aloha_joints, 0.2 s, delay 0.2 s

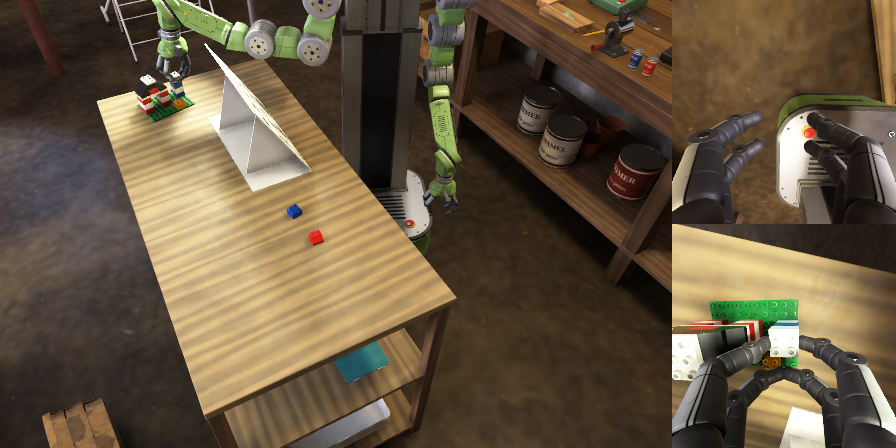R joints 101 12 69 34 129 138 -101, -10 -719 889, 1 -12 -99, -62 77 -10, 25, tips 19 -20 146, 18 21 146, -18 4 140, -18 -6 141. L joints 3 -20 1 81 160 72 -113, 249 206 443, 0 0 -100, 0 -100 0, 49, tips 18 33 146, 18 -33 146, -18 -33 146, -18 33 146. Torso joints 613. Base. Camera 1634 -224 1865, -68 2 -73, 5 100 -2
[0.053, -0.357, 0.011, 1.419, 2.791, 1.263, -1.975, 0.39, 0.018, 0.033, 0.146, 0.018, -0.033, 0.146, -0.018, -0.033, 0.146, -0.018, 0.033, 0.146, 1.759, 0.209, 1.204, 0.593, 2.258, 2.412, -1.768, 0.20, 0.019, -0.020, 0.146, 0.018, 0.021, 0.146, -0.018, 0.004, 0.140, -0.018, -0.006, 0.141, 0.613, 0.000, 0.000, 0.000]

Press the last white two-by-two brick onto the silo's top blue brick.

[0.049, -0.357, 0.011, 1.420, 2.790, 1.264, -1.970, 0.39, 0.018, 0.033, 0.146, 0.018, -0.033, 0.146, -0.018, -0.033, 0.146, -0.018, 0.033, 0.146, 1.758, 0.202, 1.170, 0.614, 2.282, 2.378, -1.744, 0.08, 0.019, 0.008, 0.132, 0.018, -0.020, 0.123, -0.018, -0.017, 0.128, -0.018, 0.016, 0.128, 0.613, 0.000, 0.000, 0.000]
